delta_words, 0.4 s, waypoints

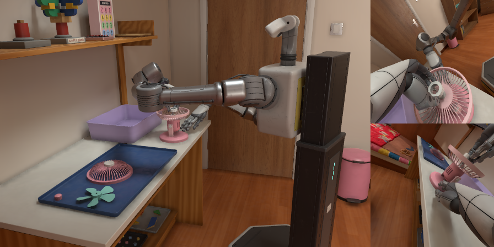R 64 591 1737, -6 100 -4, -74 -7 -67, 38, tips 30 105 101, 29 155 104, 5 162 114, -19 157 105. L -77 425 1630, 4 100 -1, -63 1 -78, 35, tips 14 -24 134, 26 -77 135, 7 -75 135, -11 -47 60. Base. Camera 594, -1 30 95, 100 3 0

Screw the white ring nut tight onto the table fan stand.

R right 2 down 9 away 1 tipaway 2 tipright 3 close 15t500499501m500481515r501499500 L left 1 down 26 away 1 tipaway 0 close 14t500484497i498511497m500506498r500500500 B500500500
